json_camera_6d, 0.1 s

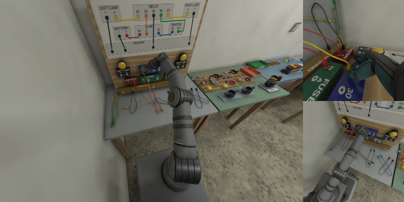R -63 -222 802, -19 2 98, -96 19 -19, 0, tips 15 30 104, 14 47 106, 6 37 53. Base. Head -15 48. Camera 669, 0 -67 -74
{"arm": {"position": [-0.063, -0.222, 0.802], "rotation": [0.194, 0.981, 0.015, -0.963, 0.193, -0.190], "gripper": 0.000, "thumb": [0.015, 0.030, 0.104], "index": [0.014, 0.047, 0.106], "middle": [0.006, 0.037, 0.053]}, "base": [0.000, 0.000, 0.000], "head": [-0.260, 0.839]}

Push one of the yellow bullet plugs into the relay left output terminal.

{"arm": {"position": [-0.060, -0.227, 0.811], "rotation": [0.190, 0.982, 0.019, -0.965, 0.190, -0.183], "gripper": 0.000, "thumb": [0.016, 0.057, 0.090], "index": [0.020, 0.019, 0.090], "middle": [0.006, 0.037, 0.053]}, "base": [0.000, 0.000, 0.000], "head": [-0.259, 0.839]}
